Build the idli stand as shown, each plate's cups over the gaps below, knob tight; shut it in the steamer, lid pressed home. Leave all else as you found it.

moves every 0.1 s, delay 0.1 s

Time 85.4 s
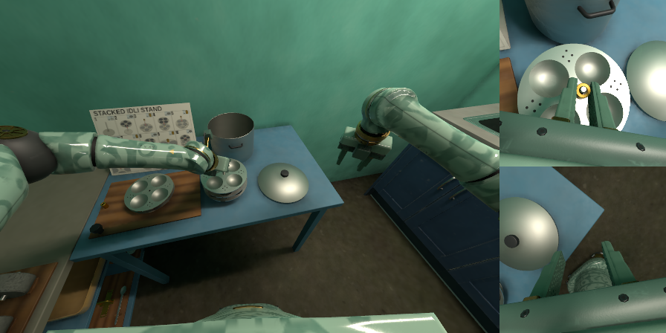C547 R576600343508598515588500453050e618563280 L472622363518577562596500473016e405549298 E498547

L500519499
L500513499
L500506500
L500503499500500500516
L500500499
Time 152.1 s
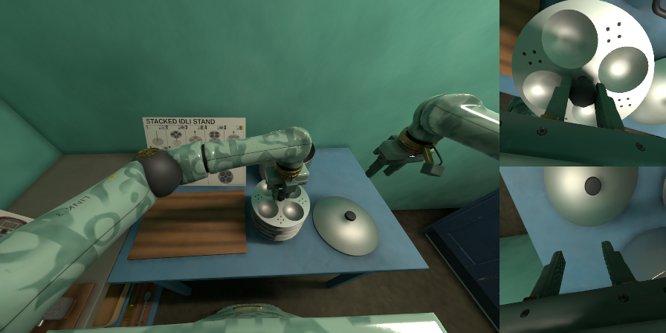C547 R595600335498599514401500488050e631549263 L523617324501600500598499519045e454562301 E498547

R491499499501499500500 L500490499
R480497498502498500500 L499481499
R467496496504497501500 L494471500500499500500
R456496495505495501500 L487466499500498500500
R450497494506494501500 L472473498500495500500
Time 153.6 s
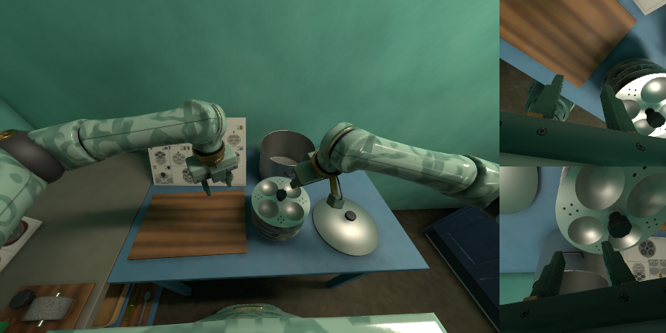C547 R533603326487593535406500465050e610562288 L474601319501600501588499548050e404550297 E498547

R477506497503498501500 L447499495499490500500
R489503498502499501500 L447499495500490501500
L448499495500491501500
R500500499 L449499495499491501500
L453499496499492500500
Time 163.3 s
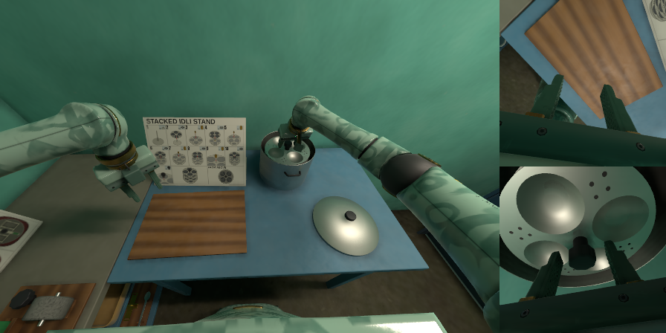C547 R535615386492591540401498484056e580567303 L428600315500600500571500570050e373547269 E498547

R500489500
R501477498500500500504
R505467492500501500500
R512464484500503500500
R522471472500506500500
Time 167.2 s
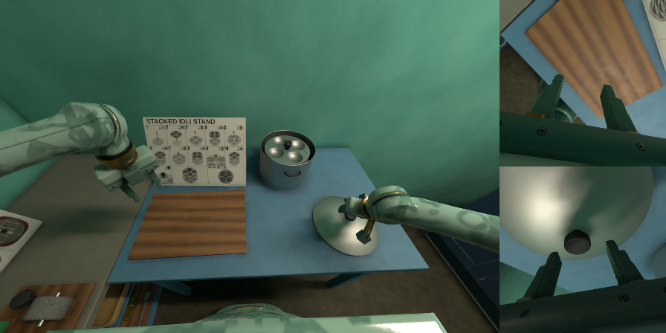C547 R586639322510591541404497529060e632562254 L428600315500600500571500570050e373547269 E498547

R499509500
R500506500
R500504499
hold
R500500500
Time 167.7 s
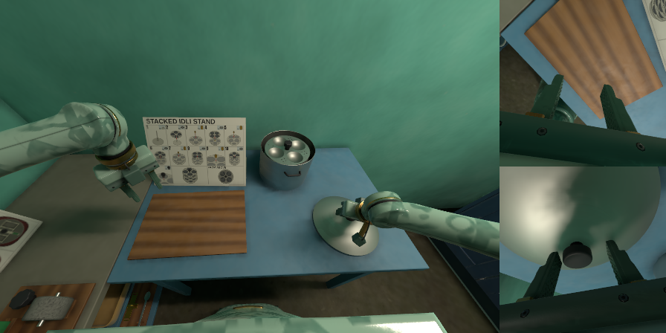C547 R585644322509591541405497529060e631565255 L428600315500600500571500570050e373547269 E498547

hold
R500499500500500500460
R500499500500500500460
R500500500500500500460
R500500500500500500490
R500500499500500500490
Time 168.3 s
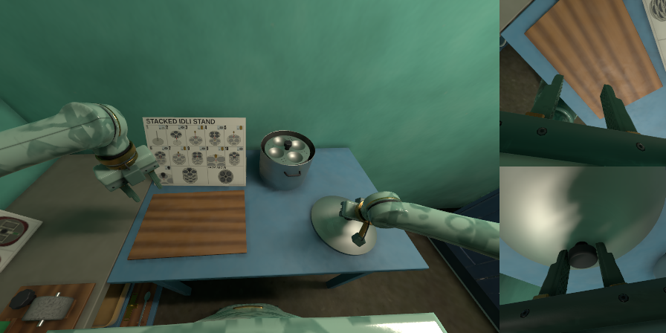C547 R585644322509591541405497529035e631565255 L428600315500600500571500570050e373547269 E498547

R500500499500500500490
hold
hold
R500500500
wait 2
R500489500
R499477500
R498461502500499500500
R495450504
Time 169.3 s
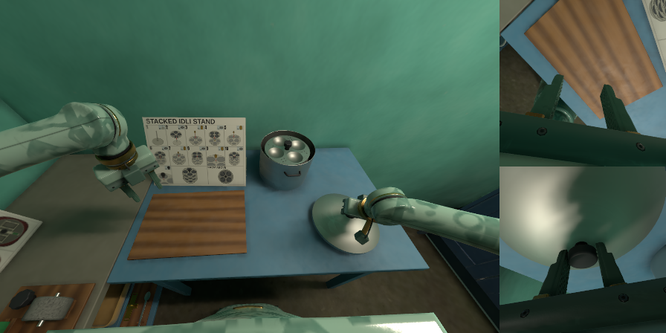C547 R585638322509591540404497529035e631563254 L428600315500600500571500570050e373547269 E498547

R493445508500498500500
R491444512501498500500
R489444514501498500500e499487512
R487447516500497500500
R482451522500495500500
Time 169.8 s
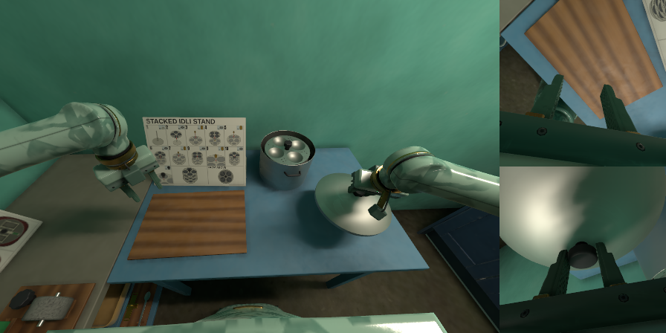C547 R581609327508591541403497526035e633555257 L428600315500600500571500570050e373547269 E498547

R477459529501493500500
R471470537501491500500
R467481542501490500500
R466491544501490500500
R466496545501490500500
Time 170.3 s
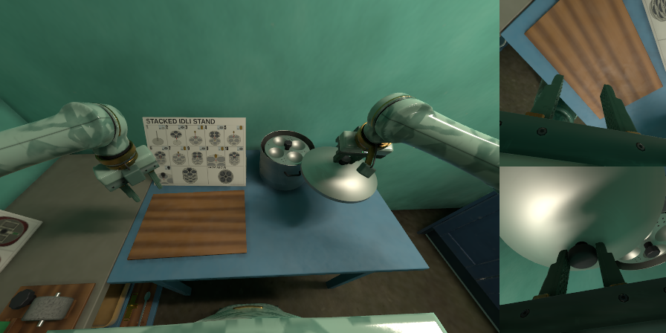C547 R567593345502591542401498511035e623556275 L428600315500600500571500570050e373547269 E498547

R465498545501489500500
R465498545501489500500
R465499545501490500500
R466500544501491501500
R467503543502493501500
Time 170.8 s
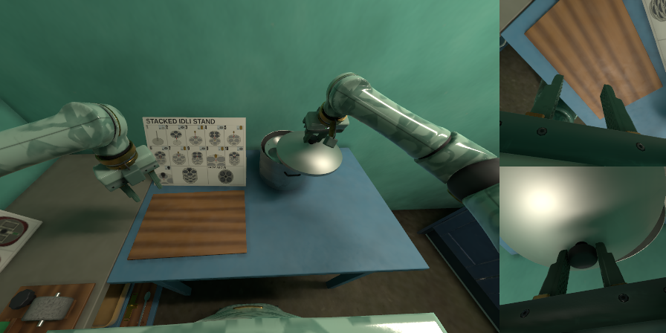C547 R548593369495591541400498492035e603560294 L428600315500600500571500570050e373547269 E498547

R469505541502494500500
R475505532
R484503521501498500500
R493501511
hold
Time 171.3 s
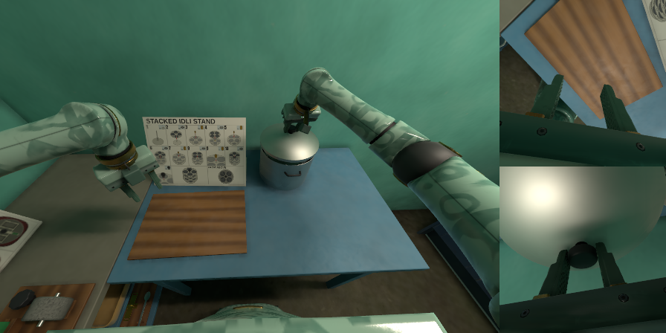C547 R535595386491591541401498484035e583560304 L428600315500600500571500570050e373547269 E498547

hold
hold
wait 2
R500500499
R501503498498500499500
R502507498
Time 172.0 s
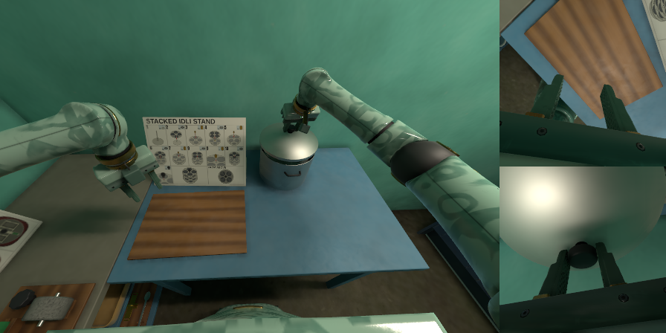C547 R535595386491590542401498484035e582560305 L428600315500600500571500570050e373547269 E498547

R501509499499500500500
R501512499
R500514499
R500514499
R500510499
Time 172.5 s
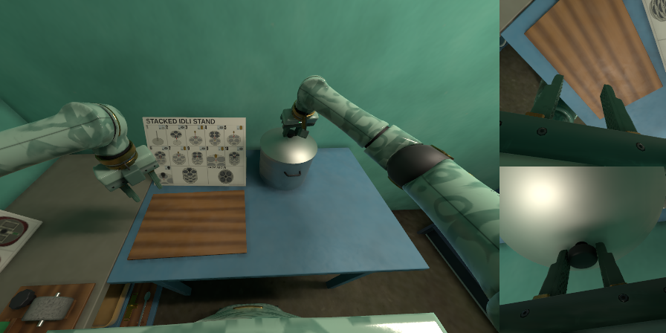C547 R535602386492591540401498484035e581562304 L428600315500600500571500570050e373547269 E498547

R500506499
R500507498
R500508498
R500509499
R500509499
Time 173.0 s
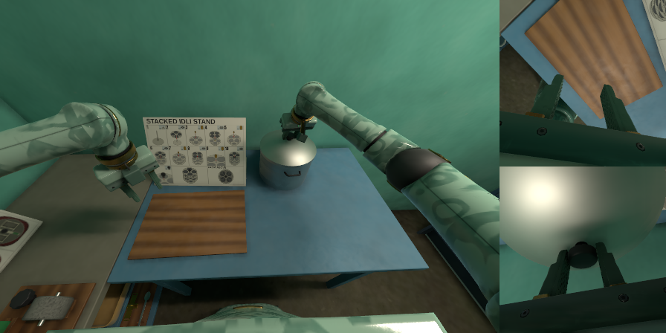C547 R535604386492591541401498484035e581564304 L428600315500600500571500570050e373547269 E498547

R500510498
hold
hold
hold
R500500500499500500500
R500501499498500500500
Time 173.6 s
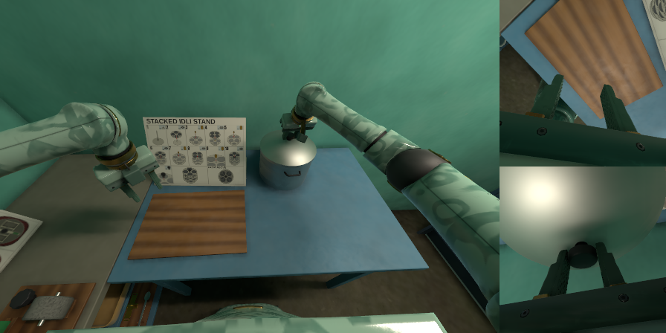C547 R535604387491590542401498484035e581564304 L428600315500600500571500570050e373547269 E498547

R500500500
R500498500
hold
hold
R500498500500500500500
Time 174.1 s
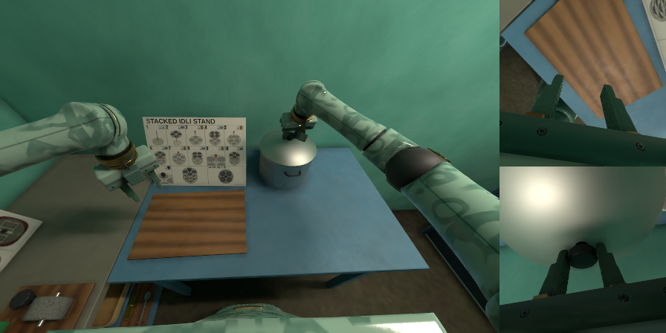C547 R535604386492591540401498484035e581563304 L428600315500600500571500570050e373547269 E498547

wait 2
R500499500500500500525
hold
R500491499
R500482498
R501473493
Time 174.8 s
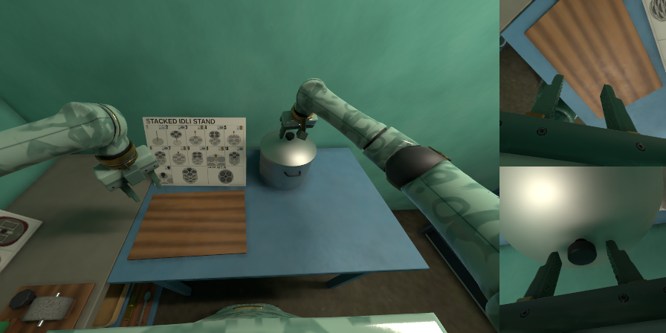C547 R535601386492591540401498484060e581563304 L428600315500600500571500570050e373547269 E498547

R502470485
R504476472
R506485460
R508492453
R508493451
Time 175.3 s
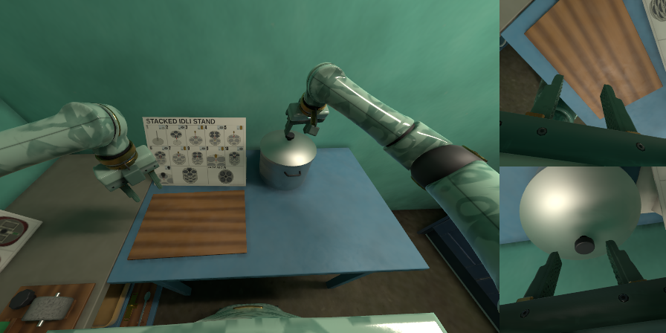C547 R537590373492591540401498484060e590559302 L428600315500600500571500570050e373547269 E498547

R507495452
R506495455
R505497464499500499500
R503498475
R502499487499500500500
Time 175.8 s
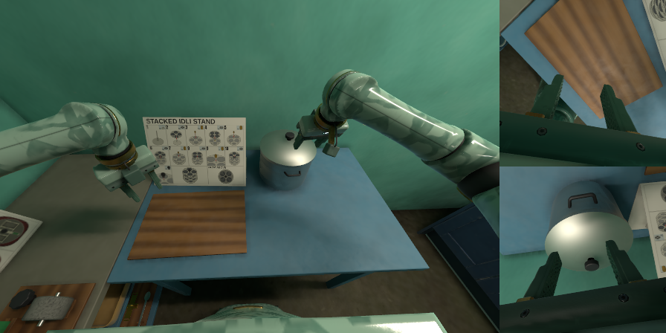C547 R541587351492591541401499484060e605558294 L428600315500600500571500570050e373547269 E498547

hold
hold
hold
hold
hold
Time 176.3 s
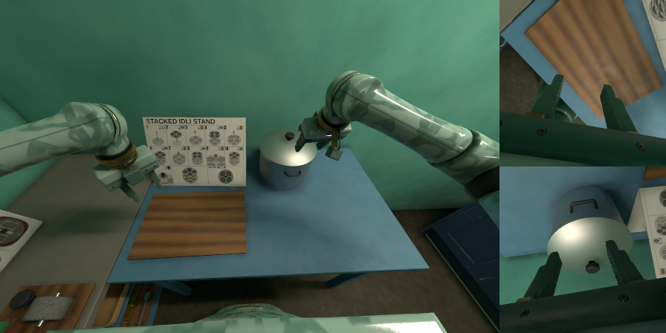C547 R541587349492591540401498484060e607557292 L428600315500600500571500570050e373547269 E498547

R500500499
hold
R500500499
hold
hold
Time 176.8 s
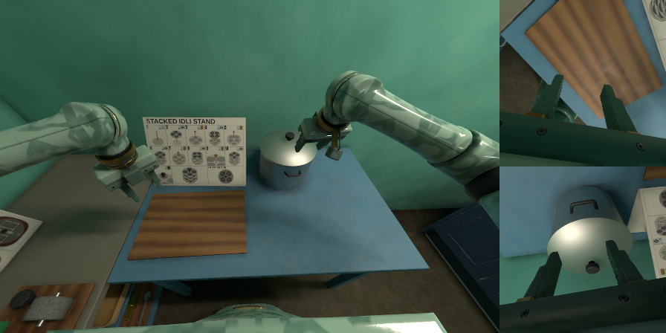C547 R541587349492591540401498484060e607557292 L428600315500600500571500570050e373547269 E498547

done
